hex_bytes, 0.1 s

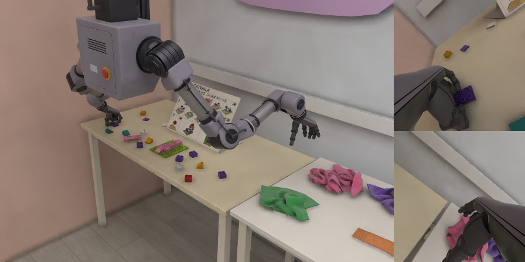R 443 714 1517, 0 100 0, 73 0 68, 96, tips 15 -12 123, 26 105 124, 5 106 125, -16 106 122, -40 102 103. L -485 932 2152, 0 100 0, -63 0 -77, 18, tips 16 -23 108, 23 -67 109, 5 -44 74, -11 -40 66, -27 -38 59. Base. Camera 910, 0 41 91, 100 -1 0

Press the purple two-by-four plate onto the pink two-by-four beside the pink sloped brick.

800800800800800800000800800800800800800800800800800800800800800800804806803800800800DE6800800800800800800800800800800800800800800800800800800
